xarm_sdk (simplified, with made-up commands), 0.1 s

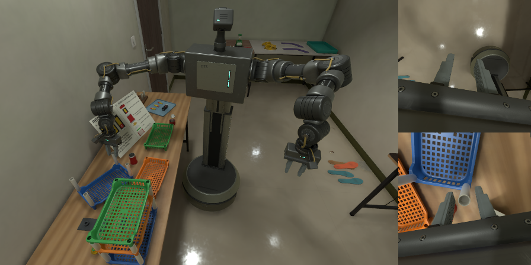R 530 -496 129, 21 0 -98, -2 -100 0, 36. L 578 412 336, 0 1 -100, -13 -99 -1, 36. Base. Camera 1141 171 943, -74 -19 -65, -26 97 1
right.set_servo_cartesian([529.7, -496.4, 129.0, 180.0, -12.2, -1.1])
right.set_gripper_position(282)
left.set_servo_cartesian([577.9, 411.8, 335.9, -179.6, 0.1, -7.2])
left.set_gripper_position(282)
base.move(0.0, 0.0, 0.0)

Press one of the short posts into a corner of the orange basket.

right.set_servo_cartesian([529.4, -495.5, 177.8, 180.0, -12.2, -4.1])
left.set_servo_cartesian([577.2, 412.3, 335.9, -179.6, 0.1, -7.3])
base.move(0.1, 0.0, 0.0)
